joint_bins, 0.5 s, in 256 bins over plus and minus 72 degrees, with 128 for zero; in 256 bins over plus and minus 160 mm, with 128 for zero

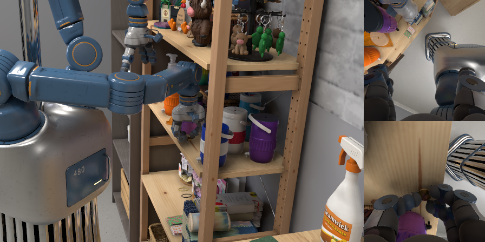R joints -21 103 74 68 -97 87 -130, 351 313 25, 2 6 -100, -75 -66 -6, 9, tips 0 -16 107, 16 17 109, -15 13 109. L joints 39 -36 24 144 -6 63 74, 188 246 261, 0 0 -100, 0 -100 0, 115, tips 0 72 116, 15 -71 117, -15 -71 117. Torso joints 286. Camera 971 -941 590, -43 83 -35, 88 47 5

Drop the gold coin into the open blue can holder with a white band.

137 124 125 148 118 120 145 16 128 128 128 128 128 128 128 128 128 128 128 128 128 128 128 128 255 128 128 128 128 128 128 128 128 128 128
